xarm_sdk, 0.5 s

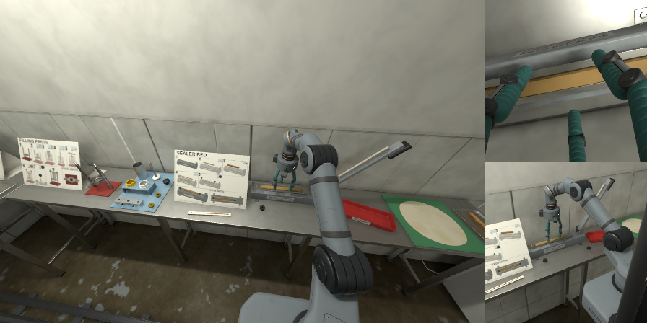R 668 41 107, -1 0 -100, -50 87 0, 80. Camera 25 180 775, 77 10 -63, 13 -99 0
arm.set_servo_cartesian([667.6, 41.2, 106.7, 180.0, -0.4, -149.9])
arm.set_gripper_position(533)

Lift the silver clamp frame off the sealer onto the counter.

arm.set_servo_cartesian([668.1, 41.1, 78.0, 180.0, -0.3, -149.8])
